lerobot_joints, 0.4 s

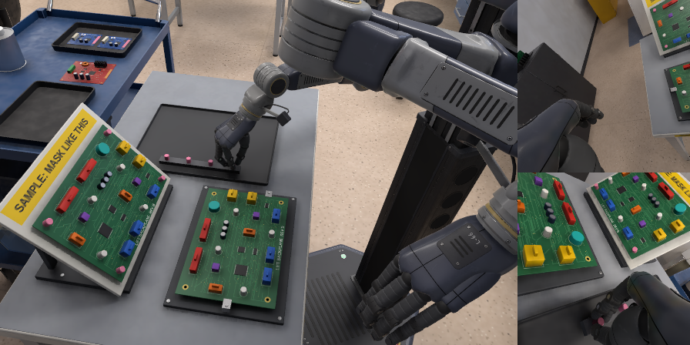R joints -41 -21 35 113 14 -59 -3, 382 -189 34, 0 0 -100, 98 22 0, 5, tips 15 35 124, 24 53 126, 7 57 125, -10 40 65, -21 39 60. L joints -11 104 84 127 -72 -102 -114, 328 382 308, 0 0 -100, -100 0 0, 96, tips 15 12 123, 21 -106 124, 4 -106 125, -13 -107 122, -28 -104 102. Torso joints 708. Base. Camera 596 540 751, -26 -66 -70, -94 33 4
{"right_j1.pos": -41.2, "right_j2.pos": -20.7, "right_j3.pos": 34.5, "right_j4.pos": 112.9, "right_j5.pos": 13.6, "right_j6.pos": -58.6, "right_j7.pos": -3.5, "right_grip.pos": 5, "right_thumb_x.pos": 15.2, "right_thumb_y.pos": 34.7, "right_thumb_z.pos": 124.5, "right_index_x.pos": 23.8, "right_index_y.pos": 52.9, "right_index_z.pos": 126.5, "right_middle_x.pos": 6.6, "right_middle_y.pos": 56.9, "right_middle_z.pos": 125.4, "right_ring_x.pos": -9.7, "right_ring_y.pos": 40.4, "right_ring_z.pos": 65.3, "right_little_x.pos": -21.5, "right_little_y.pos": 39.2, "right_little_z.pos": 59.5, "left_j1.pos": -10.6, "left_j2.pos": 104.4, "left_j3.pos": 84.1, "left_j4.pos": 126.6, "left_j5.pos": -71.6, "left_j6.pos": -102.2, "left_j7.pos": -113.8, "left_grip.pos": 100, "left_thumb_x.pos": 15.1, "left_thumb_y.pos": 12.0, "left_thumb_z.pos": 123.1, "left_index_x.pos": 21.1, "left_index_y.pos": -105.7, "left_index_z.pos": 124.2, "left_middle_x.pos": 4.0, "left_middle_y.pos": -106.2, "left_middle_z.pos": 125.3, "left_ring_x.pos": -12.5, "left_ring_y.pos": -106.9, "left_ring_z.pos": 121.5, "left_little_x.pos": -28.1, "left_little_y.pos": -104.4, "left_little_z.pos": 102.2, "t1.pos": 707.9, "forward.pos": 0.0, "left.pos": 0.0, "turn_left.pos": 0.0}

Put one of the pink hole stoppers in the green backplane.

{"right_j1.pos": -41.2, "right_j2.pos": -20.6, "right_j3.pos": 34.6, "right_j4.pos": 113.2, "right_j5.pos": 13.6, "right_j6.pos": -59.1, "right_j7.pos": -3.5, "right_grip.pos": 0, "right_thumb_x.pos": 15.2, "right_thumb_y.pos": 42.7, "right_thumb_z.pos": 123.5, "right_index_x.pos": 22.8, "right_index_y.pos": 48.9, "right_index_z.pos": 125.5, "right_middle_x.pos": 5.6, "right_middle_y.pos": 51.9, "right_middle_z.pos": 124.4, "right_ring_x.pos": -9.7, "right_ring_y.pos": 40.4, "right_ring_z.pos": 61.1, "right_little_x.pos": -20.5, "right_little_y.pos": 39.2, "right_little_z.pos": 56.5, "left_j1.pos": -10.6, "left_j2.pos": 104.4, "left_j3.pos": 84.0, "left_j4.pos": 126.6, "left_j5.pos": -71.6, "left_j6.pos": -102.2, "left_j7.pos": -113.8, "left_grip.pos": 100, "left_thumb_x.pos": 15.1, "left_thumb_y.pos": 12.0, "left_thumb_z.pos": 123.1, "left_index_x.pos": 21.1, "left_index_y.pos": -105.7, "left_index_z.pos": 124.2, "left_middle_x.pos": 4.0, "left_middle_y.pos": -106.2, "left_middle_z.pos": 125.3, "left_ring_x.pos": -12.5, "left_ring_y.pos": -106.9, "left_ring_z.pos": 121.5, "left_little_x.pos": -28.1, "left_little_y.pos": -104.4, "left_little_z.pos": 102.2, "t1.pos": 707.9, "forward.pos": 0.0, "left.pos": 0.0, "turn_left.pos": 0.0}
